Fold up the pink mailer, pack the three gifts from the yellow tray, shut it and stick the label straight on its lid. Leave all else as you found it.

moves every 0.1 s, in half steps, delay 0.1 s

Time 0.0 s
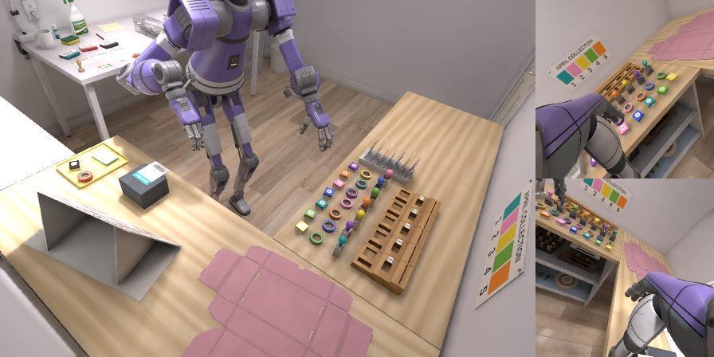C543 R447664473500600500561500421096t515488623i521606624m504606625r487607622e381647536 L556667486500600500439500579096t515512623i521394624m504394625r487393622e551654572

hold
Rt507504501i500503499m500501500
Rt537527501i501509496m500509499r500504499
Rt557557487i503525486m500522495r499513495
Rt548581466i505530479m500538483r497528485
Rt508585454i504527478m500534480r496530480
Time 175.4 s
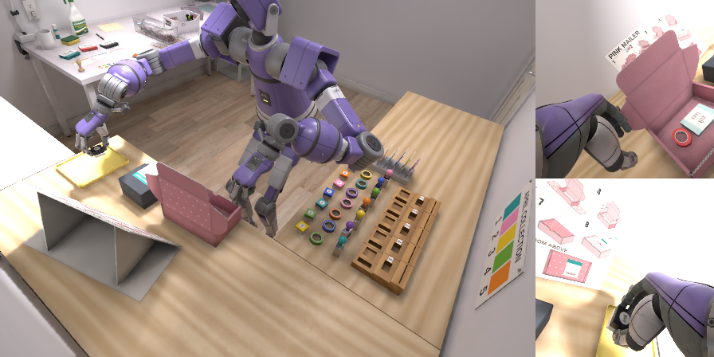C543 R371676460498600499425498434029t515525624i524569625m506569625r490543556e396637552 L496660402496600496569506572032t515476624i524430625m507430625r490460566e584639436

R600502471500482500500
R601502470500482497500
R598502470500482497500
R598504470500480500500
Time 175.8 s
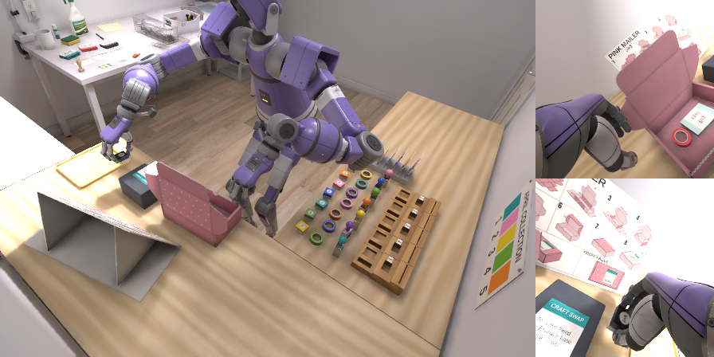C543 R396676453499600498437498423029t515525624i524569625m506569625r490543556e399641546 L496660402496600496569505572032t515476624i524430625m507430625r490460566e584639436

R598504470500480500500e512512462
R600502466500480500500t500515496m500492497e515510453
R597500463500480500500e520514447
R598502461500480500500e526514444
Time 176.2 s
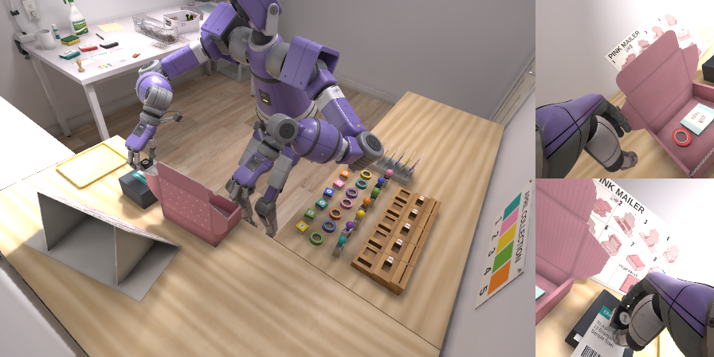C543 R417676445498600498449497414029t515525624i524568625m506569625r490543556e402644537 L496660402496600496569505572032t515476624i524430625m507430625r490460566e584639436

R597504460499482499500e529512441
R594504454499482499500
R590504447500480500500
R584504442500480500500
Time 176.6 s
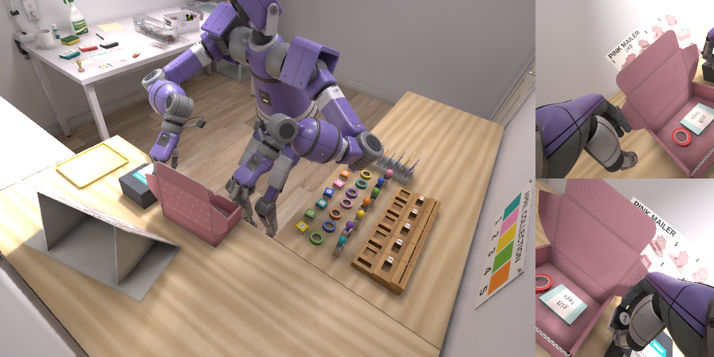C543 R438677435499600498462497408029t514525624i524568625m506569625r490543556e410647523 L496660402496600496569505572032t515476624i524430625m507430625r490460566e584639436

R582508438499482499500
R571524443499482499500e543502447
R557546452500480500500
R533548471499486501500
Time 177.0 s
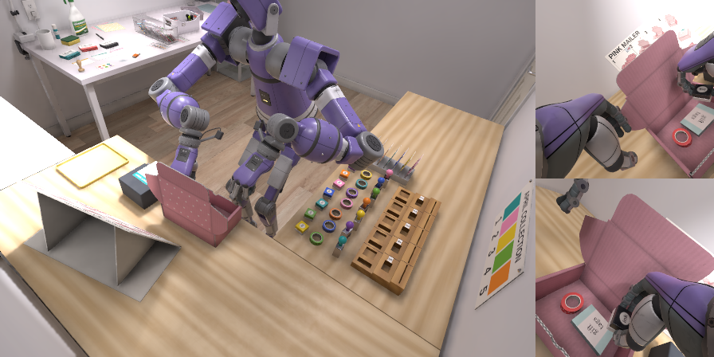C543 R454683423499600498476498403029t514525624i524568625m506569625r490543556e419648511 L496660402496600496569506572032t515476624i524430625m507430625r490460566e584639436

R514526488497494500500
R501506499499498499500
hold
hold
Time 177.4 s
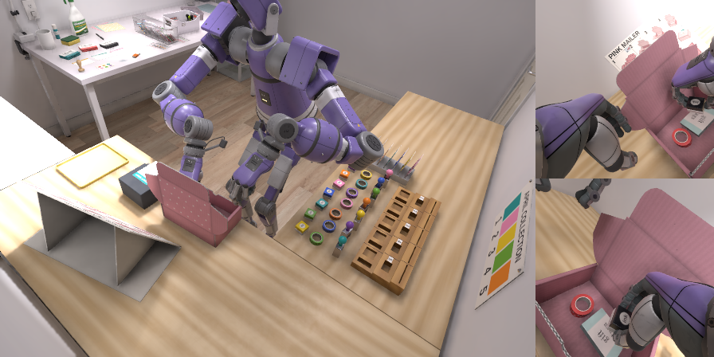C543 R456686422500600497479497402029t514525624i524568625m506569625r490543556e421649511 L495660402496600496569506572032t515476624i524430625m507430625r490460566e584639436

hold
R499518501
R499538501499498501500
R499546501
R500542503500498500500
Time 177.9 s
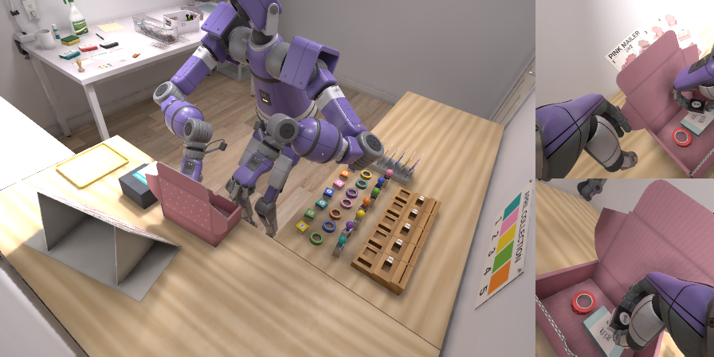C543 R456691422499600496480496402029t514525624i524568625m506569625r490543556e422652512 L496660402496600496569506572032t515476624i524430625m507430625r490460566e584639436

R500532500
R500522500
R500514500
R500512500t501512498i499494499m500494498
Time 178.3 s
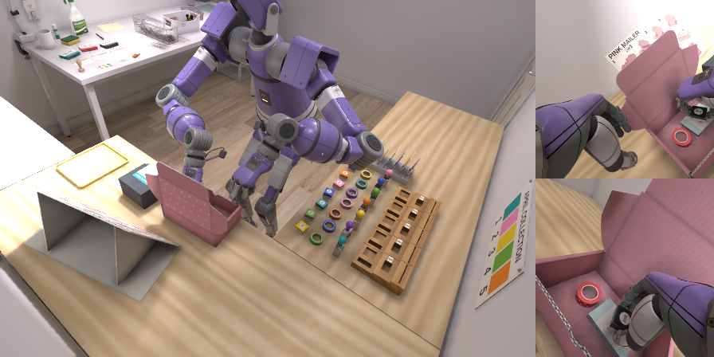C543 R456697422499600497480497402029t514525624i524568625m506569625r490543556e423654513 L496660402496600496569506572032t515476624i524430625m507430625r490460566e584639436

R500508500t500504499i500498499m500498499
R500504500t500499500i500501500m500501500
Rt500499500m500501500
Rt500499500i500502500m500502500
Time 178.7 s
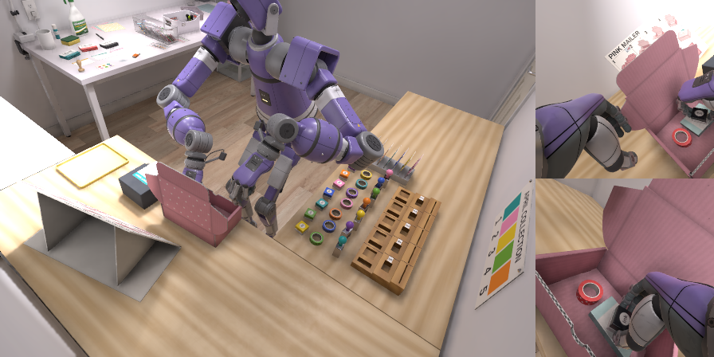C543 R455699422499600497480496402031t514523624i524569625m506570625r490543556e423655514 L496660402496600496569506572032t515476624i524430625m507430625r490460566e584639436

Rt500498500i500503500m500502500
Rt500497500i500503500m500503500
Ri500503500r500499502
Rt501498500m500502500r500499505
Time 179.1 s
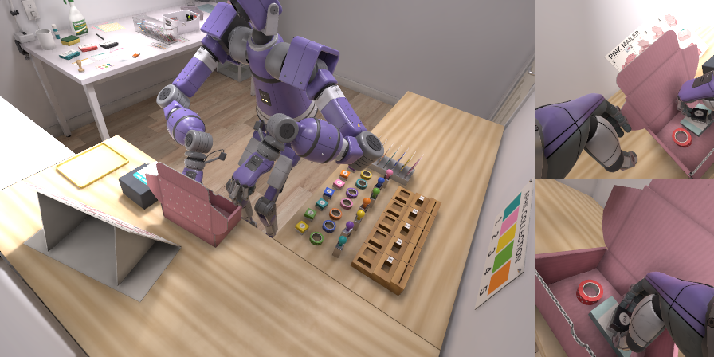C543 R455699422499600497480496402038t514520624i524572625m506573625r490543556e423655514 L496660402496600496569506572032t515476624i524430625m507430625r490460566e584639436

Ri500502500r500499505
Rr500499506
Rr500499505
hold
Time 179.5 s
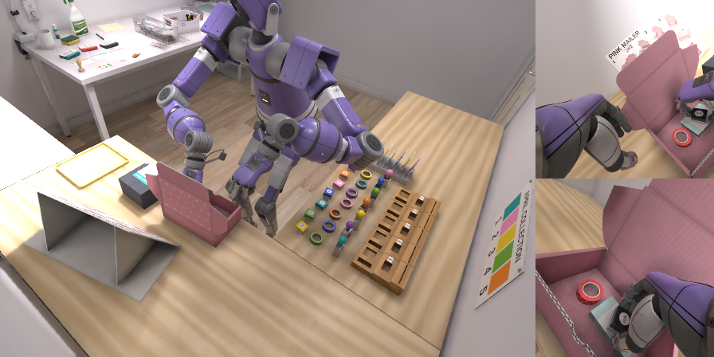C543 R455699422499600497480496402040t515519624i524575625m506574625r490541562e423655514 L496660402496600496569506572032t515476624i524430625m507430625r490460566e584639436

Rm500501500
hold
R500494500 L503502497501498501500t500497500i500502500m500503500
R503470503e489486495 L519510483506490508500t501492499i499503500m500504499r500500499
R503442506499502499500t500502500i500498500m500498500e483476492 L538518467512480517500t500498500i500502500m500502500r500501500
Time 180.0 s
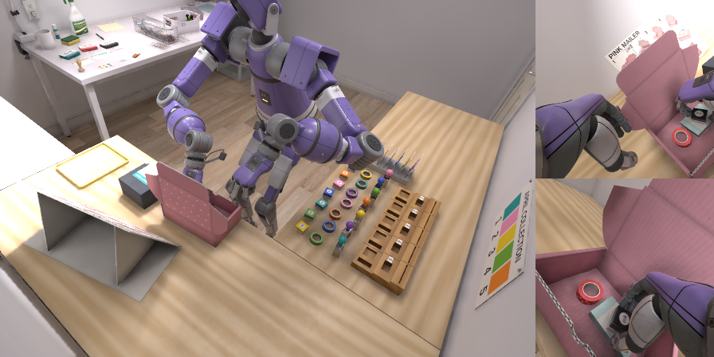C543 R455699422499600497480496402041t515519624i524575625m507575625r490541566e423655514 L496660402495600497569506573030t515476624i524431625m507430625r490460566e584639436

R497420506496510493500t500505500i500496500m500496500 L543520455516476521500t500492498i499504499m500504499r500500499
R489410509494518486500 L533520448516476524500t499502500i501500500m500500501r500500501
R466420520493520482500t500504500i500496500m500496500 L510518443516476524500i500499500m500499500
R447434535493522482500t500503500i500496500m500496500 L492514442516476524500
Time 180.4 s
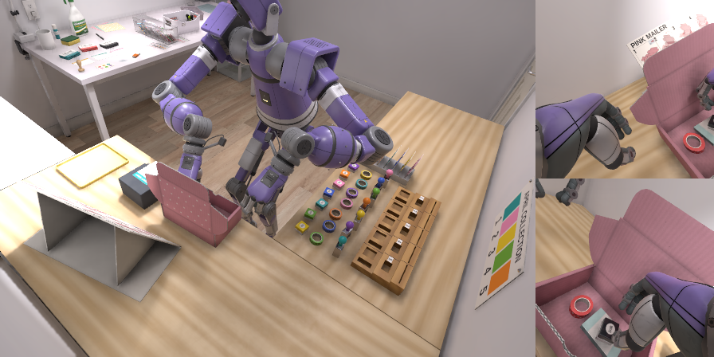C543 R454681424506600492471494404033t515523624i524571625m506572625r490541566e417650515 L503664392478597507553506585022t515471624i524434625m507434625r490460566e591639442

R432452545493522482500i500499500m500499500 L476510447515476522500
R423464551491522483500t501517496i499493499m499493498r500500498e453496572 L468512453516476521500
R420474551491522483500t500501500i500499500m500499500r500500501e456494577 L460516472515476520500
R417476548493520482500t501513496i499493498m500493498r500500499 L457518492512478520500
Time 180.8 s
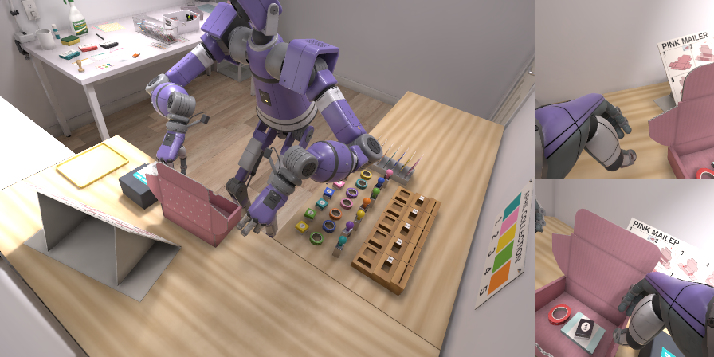C543 R439670433517597484455493411018t516533623i523565625m506566624r490541565e408649530 L497667381460591513536502593026t515473624i523433625m507432625r490460566e583647440

R413478544493522482500t499492502i500502501m500502502r500500501 L470512499507486513500
R414482531491522483500m500502501 L492504500501494504500
R417488500490522482500
R427498466491522480500
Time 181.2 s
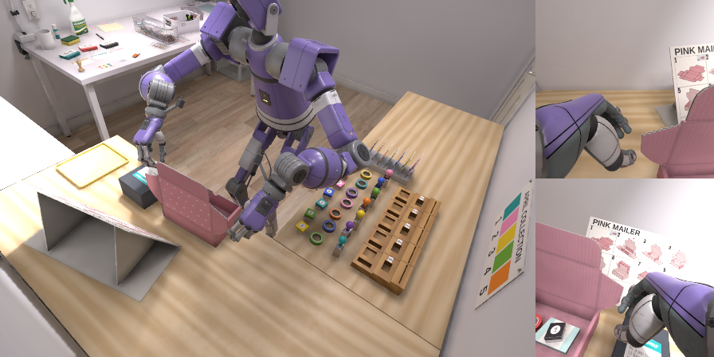C543 R421666441527593474440495420024t515528624i523566625m506567625r490540566e403648542 L492669381452587513527501596026t515473624i523433625m507432625r490460566e580651441

R462512441493522482500 L499500499
R494522434493520485500
R506516456494512492500
R505506486
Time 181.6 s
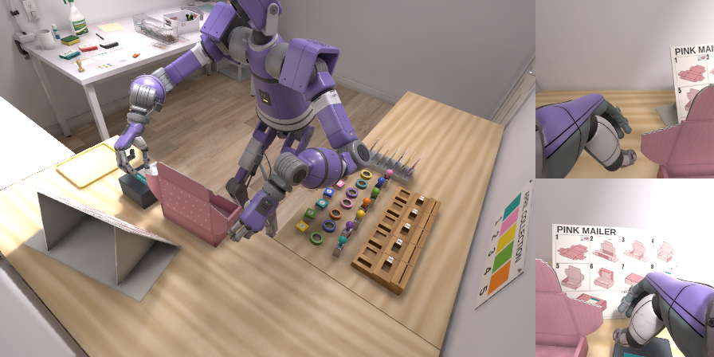C543 R414668429535587464428500430026t515526624i523567626m506567625r490541566e407651535 L492669381452587513527501596026t515473624i523433625m507432625r490460566e580651441

hold
hold
R517500488e501496487 L485500510501500501500
R532500478 L469500520
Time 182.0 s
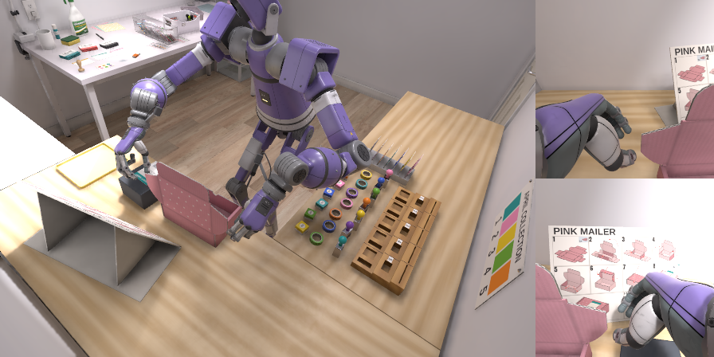C543 R415668428534586463428499431026t515526624i523567626m506567625r490541566e407651535 L492669381452587513528501596026t515473624i523433625m507432625r490460566e580651441

R535500475 L464500523
R532502478 L465500522
R521502487 L478500515
R507500496
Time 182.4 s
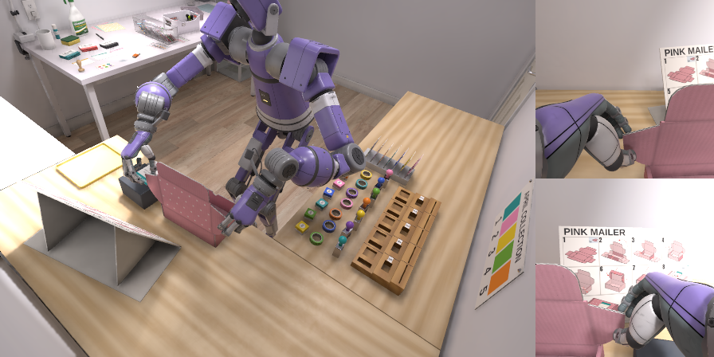C543 R422669423534586463428499431026t515526624i523567626m506567625r490541566e410652529 L484669386452587513527500596026t515473624i523433625m507432625r490460566e575653440

hold
Rt500504500i500497500m500498500 Lt500498500i500502500m500502500
Rt500506500i500495500m500496500 Lt500496500i500504500m500505500
Ri500494500m500496500
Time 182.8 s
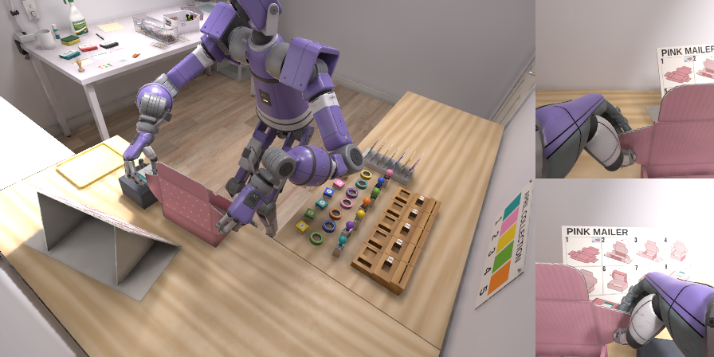C543 R423669423534586463428499431025t515527624i523566626m506567625r490541566e410652528 L483669386452587513528500596025t515473624i523433625m507433625r490460566e575654440

Rt500505500i500494500m500496500 Lt500497500i500504500m500505500
Rt500505500i500494500m500496500 Lt500497500i500504500m500505500
Rt500505500i500494500m500496500 Li500504500m500505500
Rt500505500i500494500m500496501 Lt500497500i500504500m500505500
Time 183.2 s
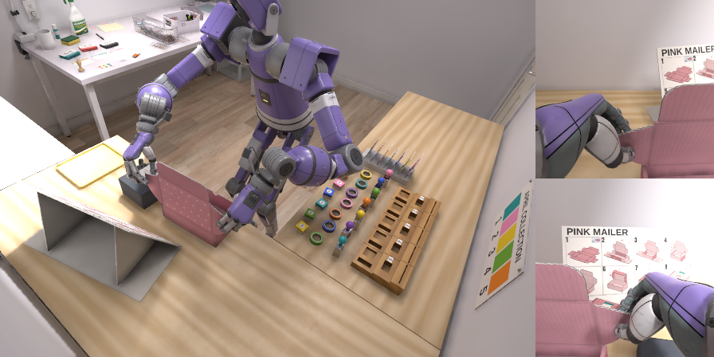C543 R423669423534586463428499431011t515534625i523559626m506561625r490541566e410652528 L484669386452587513528500596015t515469624i524438625m507439625r490460566e575654440

Rt500505500i500494500m500496501 Lt500497500i500504500m500505500
Rt500505500m500495500 Lt500497500i500504500m500505500
Ri500497499m500494499 Lt500497500i500504500m500505500
Rt501510497i499494498m500495498 Lt500497500i500504500m500502500
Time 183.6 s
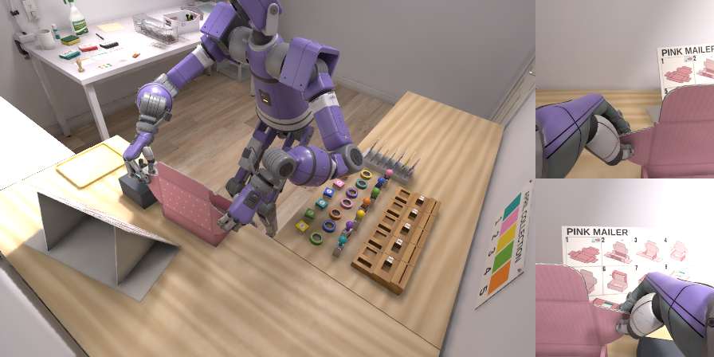C543 R423669423534586463428499431001t515538625i524553626m506557626r490541566e410652528 L484669386452587513528500596006t515465624i524443625m507445625r490460566e575654440

Rt503527488i497486494m499488493r500500498 Lt500501500i500505500m500500499
Rt506540476i494479490m498482488r500500497 Lt501493498i499503499m499505498r500500499
Rt507543472i492478488m498479486 Lt503476490i497510495m498513493r500500497
Rt507543473i491477488r500500497 Lt505463480i496515491m498520488
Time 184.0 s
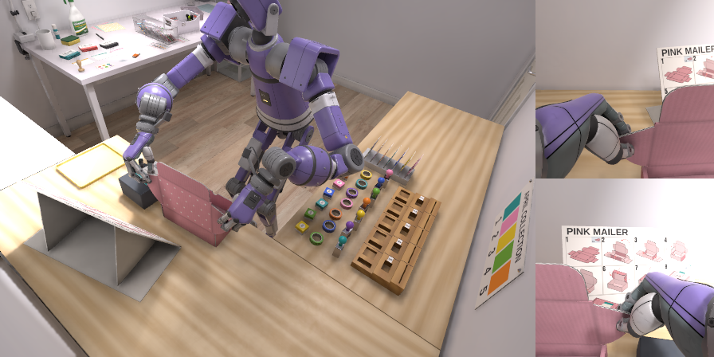C543 R423669423534586463428499431000t514541624i525551626m507555625r490541563e410652528 L484669386452587514528500596000t515463624i523449625m506447626r490460566e575654440

R500500500501500501500r500500497 Lt506460476i496517490m499522486r500500497
R500500503501502501500m498479487 L501500501500498500500i496516491r500500497
R503500506499516499500t508542473r500501497 L503500506501484501500t506462477r500500497
R506500508497530497500 L506500508501470504500m498522486r500500497
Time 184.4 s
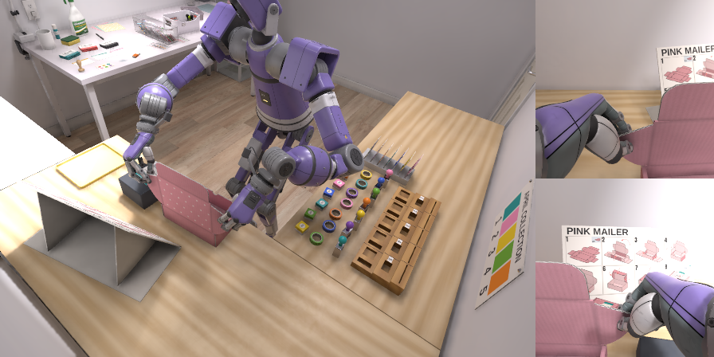C543 R423669423533587463426499432000t514541624i524551626m506555625r490541560e411653528 L483669386451586513526500597000t515460623i523450624m506448625r490460562e575654441

R507500510497536497500 L507500510500464506500i496517491r500499497
R507500510496536499500t509542473i492476487r500501498 L506500511501464504500
R509502511496536499500 L504500513501462504500r500499497
R512502511496536499500e522516485 L505500515500464506500
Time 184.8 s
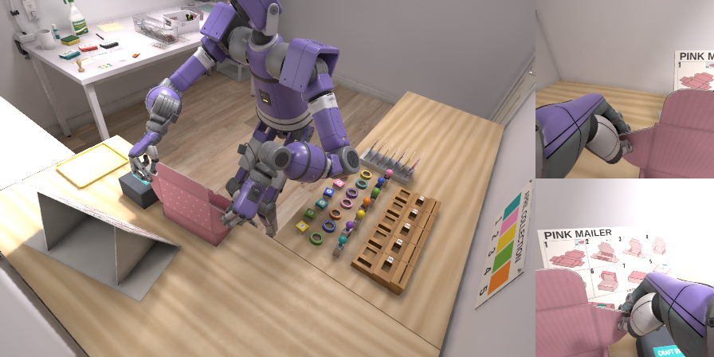C543 R424669424525585454413499451000t513541624i524550626m506555625r490542558e415656527 L484669388447585501503500600000t514461623i523451624m506447625r490459559e573659444

R516502512496538499500e525516483 L503500520500462506500
R519502512496536499500e531516480 L502500521500462503500i496515492m497524485r500499499
R524502509494536497500m498477486r500501499e538516475 L498500526499464504500
R530502509494536497500e540516472 L493500530499464507500
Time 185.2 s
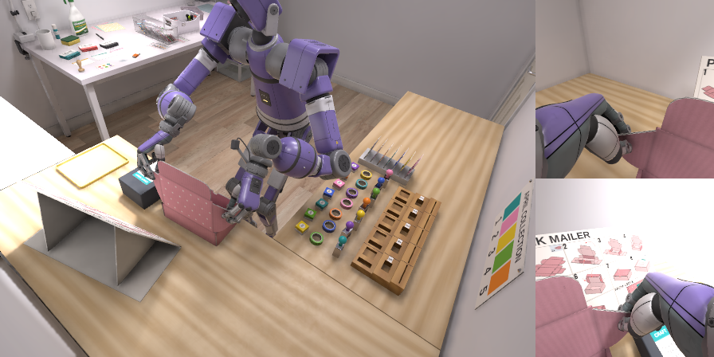C543 R426669427512583446403499477000t513542624i524550625m506556626r490542557e420660524 L485669391446583486475500597000t513460623i523451623m507446626r490458556e568665447

R538502506490534499500e542518474 L488502536497468511500
R542502502484528499500 L482502536495474514500
R544504495483518500500 L477502536495480514500t507463478i495518490m497522486r500499500
R542504488486512500500 L471502533493486513500m498519487
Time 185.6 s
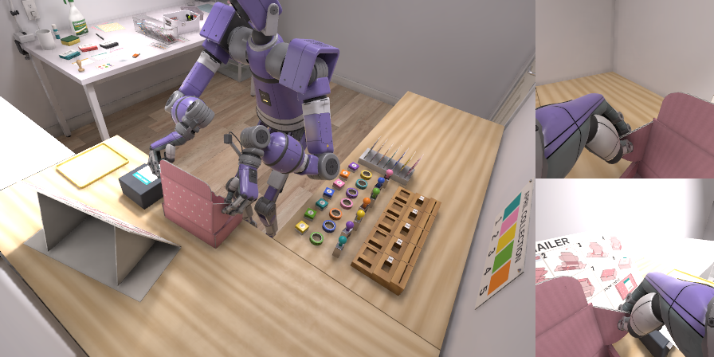C543 R432669428497578438400499503000t513542624i524551626m506555625r490543556e429664519 L484669397446578469451500587000t516461623i524448625m506450624r490457556e560671452

R539502482486506500500t510541473i491473485m498480488 L465504528493496513500
R534502480489496500500t505534482i493477489m499487493 L468504519495504511500t502470485i496516492m498514491
R518502487496482499500t500513495i498490497m500496498 L480504509499518504500t500489496i499506497m500505497e518496498
R506500497504466499500t495500499i500497499m500502500 L496502501504532499500t498501500i499501499m500500501e546480484
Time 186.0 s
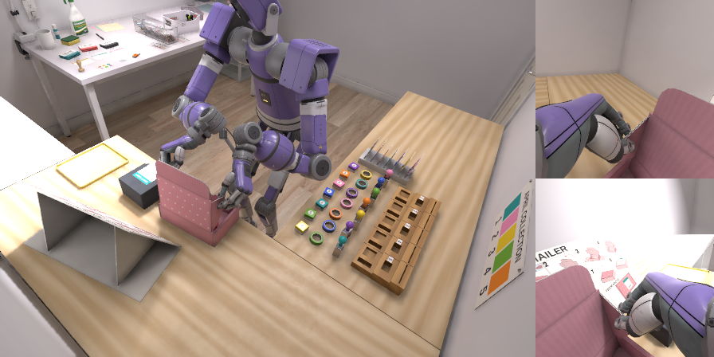C543 R437669426491572431401499511000t520541624i525557627m506551623r490543556e435666517 L480669401442571460444501583000t519461623i524446625m506450624r490456556e556675457

R497500506507458498500t494499500i499497499m501503501 L507500498506540494500t497501500i499502499m500499500
R490498513508458500500t494499499i499498499m500504501e446488545 L515500495504544493500t497502500i499502500m500498500
R486500517510458501500t495501499i500503500m500504501e443482548 L523500494503542491500t498501499i500501499m500497499
R481498520510458501500t496498498i499504498m500506500r500499502e444480549 L527498492504540490500t497504499i500498499m500493500r500501501
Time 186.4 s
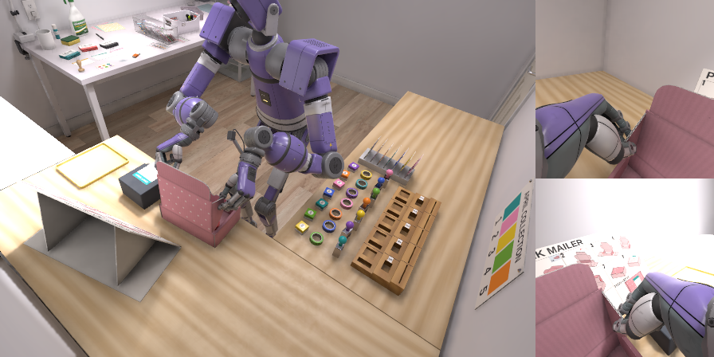C543 R436669428507575434401499488004t519536625i525556627m506554624r490543556e426665524 L482669401438575477465500594004t519464624i524442626m507449625r490456556e567669453

R473498519511460503500t497492499i501513498m500512501r500499505e449478545 L528498485503538489500t497511500i500490499m500486501r500502505
R469498515513464504500t498485499i500518495m500516501r500499505e454472536 L528498480501536487500t497516501i500482499m500482501r500501505
R465498511511468505500t500483501i499519498m500518501r500499505e455468529 L526498475501534487500t499517501i500481500m500482501r500501505
R463498506511468505500t500487500i499511500m500514500r500499505e459466525 L522498471501532487500t499509500i500489500m500488500r500501505
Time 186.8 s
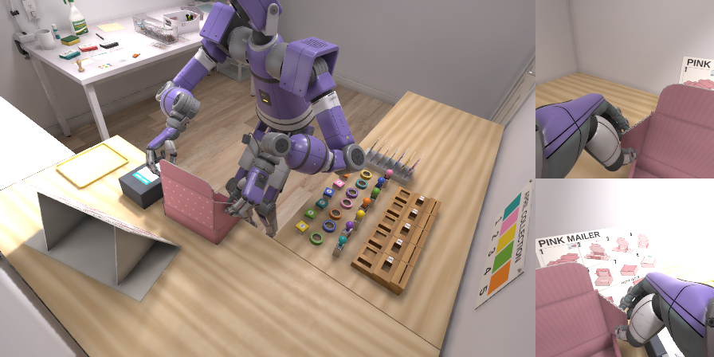C543 R431669433524581447410499457030t514526624i524571624m506569625r490542561e413658534 L488669398441581497496501600033t515478624i524429625m507431625r490458561e584655448

R465498499511466505500t501493501i500504502m500506500r500499504e465466519 L515500467500534489500t500504500r500501504
R466498489509464505500i500500501r500499503e470464510 L506498465498536490500i500500501r500501503
R467500479506462506500t500499500m500499500 L498500462498536493500
R471500469504464504500i500499500 L486498459499536496500
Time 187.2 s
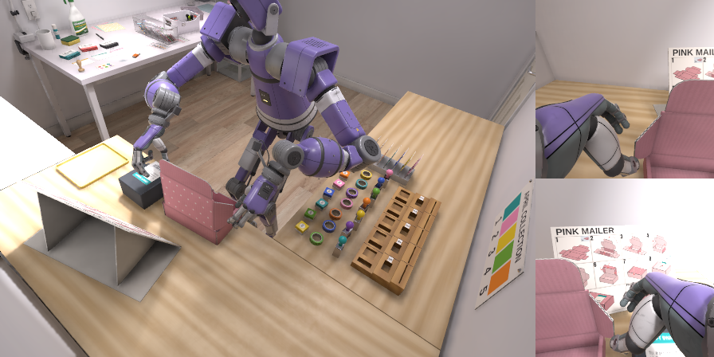C543 R424669432533586461424499435048t515516625i524579625m506578625r490541566e406651537 L491669391450586512523500597047t515484624i524422625m507422625r490460565e587645442

R475500459501464501500 L477500458500536497500
R478498457500466500500 L471498461499534499500
R488500472500480500500 L480500478497522500500
R497500492
